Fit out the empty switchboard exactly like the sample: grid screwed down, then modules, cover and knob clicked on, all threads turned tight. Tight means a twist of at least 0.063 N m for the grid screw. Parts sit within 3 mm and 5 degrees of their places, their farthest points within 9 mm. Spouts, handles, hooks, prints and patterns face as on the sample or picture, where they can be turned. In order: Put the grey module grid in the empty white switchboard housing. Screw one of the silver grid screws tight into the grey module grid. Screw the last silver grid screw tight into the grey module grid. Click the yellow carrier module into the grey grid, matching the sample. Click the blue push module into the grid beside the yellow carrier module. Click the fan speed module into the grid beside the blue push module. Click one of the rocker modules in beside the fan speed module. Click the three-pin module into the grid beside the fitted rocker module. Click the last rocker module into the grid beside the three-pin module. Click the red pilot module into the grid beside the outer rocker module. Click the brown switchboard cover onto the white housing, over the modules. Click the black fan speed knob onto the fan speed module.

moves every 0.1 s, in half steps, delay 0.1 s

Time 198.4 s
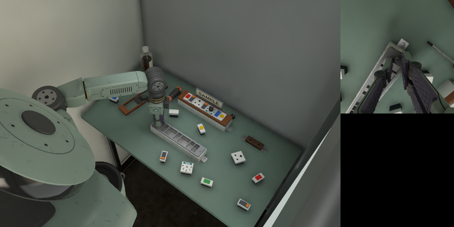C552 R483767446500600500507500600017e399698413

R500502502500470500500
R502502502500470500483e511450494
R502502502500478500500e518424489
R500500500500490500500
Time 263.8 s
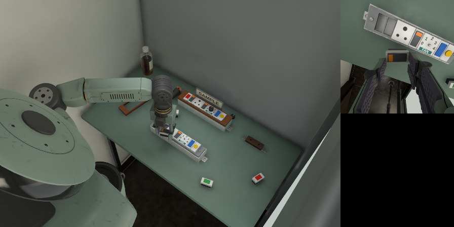C552 R489753424500600500591500459041e400694412

R498496524500574500500
R498496524500574500500
R498498522500570500500
R498498522500570500500
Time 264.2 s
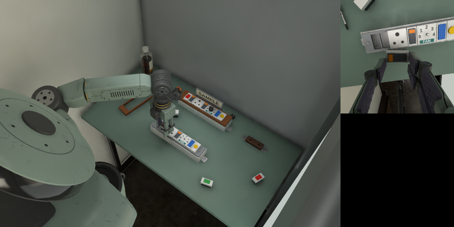C552 R489753429500600500556500417041e400698413

R496498524502572500500
R498498524502572500500
R498498522500572500500
R498498522500572500500
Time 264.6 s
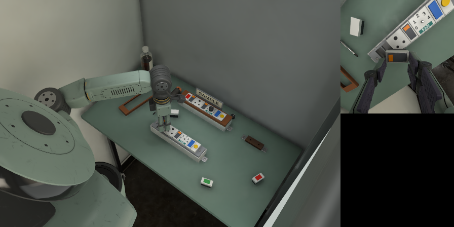C552 R488752434500600500511500401041e400701414

R498496524500570500500
R496498524500572500500
R496506522500568500500
R499516518502560500500
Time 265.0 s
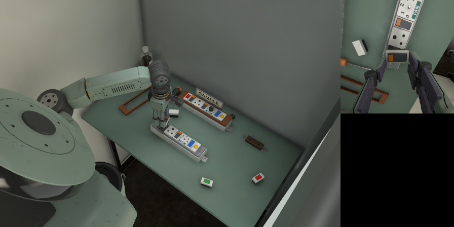C552 R487752439500600500453500412041e401705415

R500522512502540500500
R501522506500518500500
R500512500
R500504500
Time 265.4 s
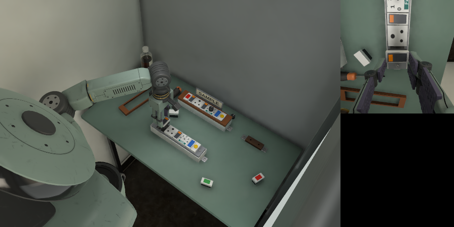C552 R487756441500600500437500422041e402708416

hold
hold
R500508500500502500500
R500516500
R500520500
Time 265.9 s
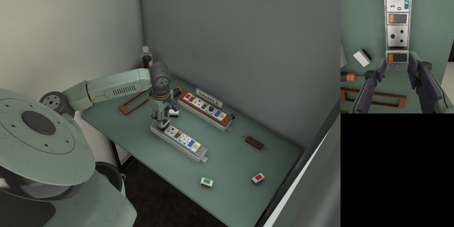C552 R487757441500600500437500422041e402708416

R500522500
R500524500
R500526500
R500526500
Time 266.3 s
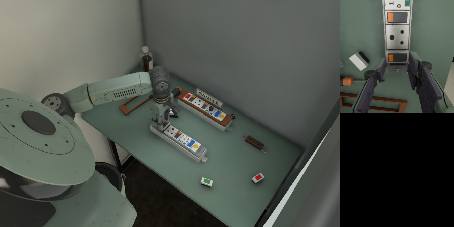C552 R487762441500600500437500422041e401711416

R500530500e498522500
R500532500
R500528500
R500532502
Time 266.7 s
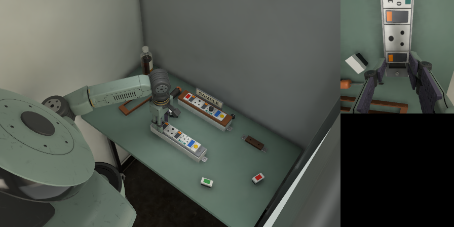C552 R487765441501600500437501422041e401713416

R500536502
hold
R500526500
hold
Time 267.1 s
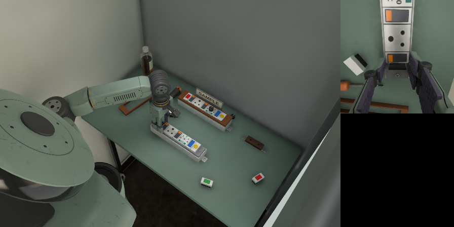C552 R487766441501600500437501423041e401714416

hold
R500518500
R500512500
R500504500
R500500500
R500498500
